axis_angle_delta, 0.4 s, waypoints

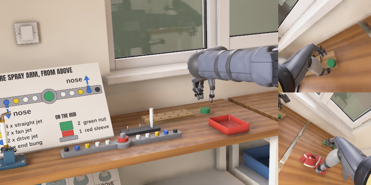R 559 -155 1051, 0 0 -100, 100 0 0, 96, tips 15 -12 123, 21 106 124, 4 106 125, -13 107 122, -28 104 102. L 735 220 871, -1 0 -100, -92 -39 1, 50, tips 15 -14 124, 24 -79 126, 6 -80 125, -10 -40 66, -21 -39 59. Base. Camera -806 761 1314, 96 -16 -24, -18 -98 -6

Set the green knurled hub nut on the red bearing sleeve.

right position: 0.0 0.0 0.0
left position: 0.0 0.0 -4.9; rotation: 0.45 -0.89 -0.03 0.7; gripper: 5.0; thumb: 0.0 0.0 0.0; index: 0.0 0.1 0.0; middle: 0.0 0.0 0.1; ring: 0.0 0.0 0.0; little: 0.0 0.0 0.0
base: 0.0 0.0 0.0
